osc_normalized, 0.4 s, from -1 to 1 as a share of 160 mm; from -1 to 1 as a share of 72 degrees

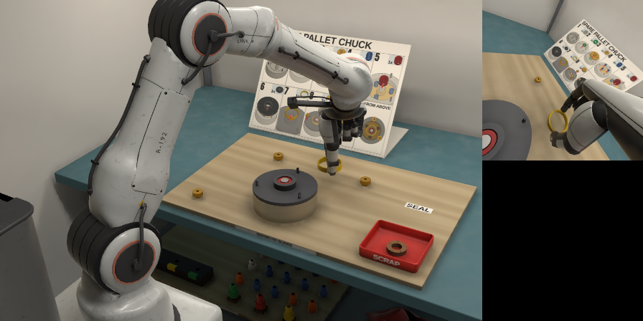R 693 -83 76, 0 0 -100, 87 49 0, 33, tips 22 29 176, 21 105 178, 9 63 93, -14 60 83, -31 58 75. Base. Camera -450 -595 776, 72 49 -49, 53 -85 -6

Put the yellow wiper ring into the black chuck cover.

[-0.381, 0.129, 0.235, 0.000, 0.000, 0.000, 0.74, 0.000, 0.000, 0.000, 0.000, 0.000, 0.000, 0.000, 0.000, 0.000, 0.000, 0.000, 0.000, 0.000, 0.000, 0.000, 0.000, 0.000, 0.000]
